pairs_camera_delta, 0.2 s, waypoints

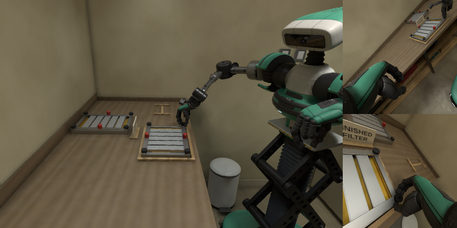R 67 53 1260, -2 93 37, -59 -31 74, 27, tips 14 25 124, 24 68 125, 7 66 125, -10 43 56, -22 42 51. L 371 77 598, -1 92 38, 98 10 -20, 16, tips 15 -31 125, 23 -61 126, 7 -62 126, -10 -40 66, -21 -39 59. Base. Camera 573, 3 -93 -38

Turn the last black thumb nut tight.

R: position x=+1 y=+0 z=-1 rotation rx=+0.6 ry=-27.0 rz=-10.6 grip=+8 thumb thumb_x=+0 thumb_y=-3 thumb_z=+0 index index_x=+0 index_y=+4 index_z=+0 middle middle_x=+0 middle_y=+6 middle_z=+0 ring ring_x=+0 ring_y=-4 ring_z=+5 little little_x=+1 little_y=-2 little_z=+6 | L: position x=+0 y=+0 z=+0 grip=+1 thumb thumb_x=+0 thumb_y=+0 thumb_z=+0 middle middle_x=+0 middle_y=+0 middle_z=+0 ring ring_x=+0 ring_y=+0 ring_z=+0 little little_x=+0 little_y=+0 little_z=-1 | base forward=+0 left=+0 turn_left=+0.0
